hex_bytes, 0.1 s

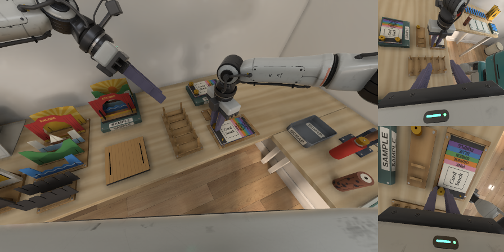R 114 472 350, 0 100 0, 47 0 -88, 24. L -92 280 322, 66 74 -12, 32 -42 -85, 60. Base. Head -2 54. Camera 502, 0 81 59, 100 0 0

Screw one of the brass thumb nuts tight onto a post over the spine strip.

800800800800802A7AE4F800800800800800800878800800800800800
